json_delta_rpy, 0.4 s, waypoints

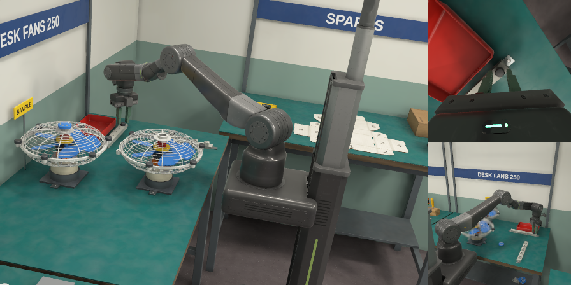R 680 -432 40, 0 1 -100, -65 -76 -1, 30. Base. Camera 60 1593 865, 10 -92 -39, -98 -15 12

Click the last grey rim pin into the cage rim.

{"arm": {"position": {"x": 0.0, "y": 0.0, "z": -8.0}, "rotation": {"roll": -0.1, "pitch": -0.1, "yaw": 0.0}, "grip": 0.00}, "base": {"forward": 0.0, "left": -0.1, "turn_left": 0.0}}
